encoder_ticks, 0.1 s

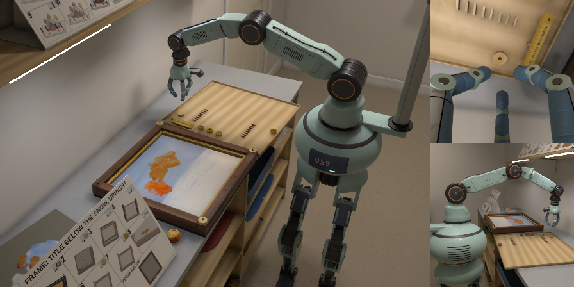R joints 91 63 53 7 64 -73, -30 -679 111, 1 0 -100, 93 -36 1, 34, tips 0 -25 147, 21 13 147, -22 12 147. Torso joints 299. Base. Camera 1494 173 1110, -74 -33 -59, -42 91 1
3087,2770,2650,2130,2776,1214,34,0,-25,147,21,13,147,-22,12,147,299,0,0,2048

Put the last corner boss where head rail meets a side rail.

3086,2778,2648,2131,2770,1168,34,0,-25,147,21,13,147,-22,12,147,299,0,0,2048
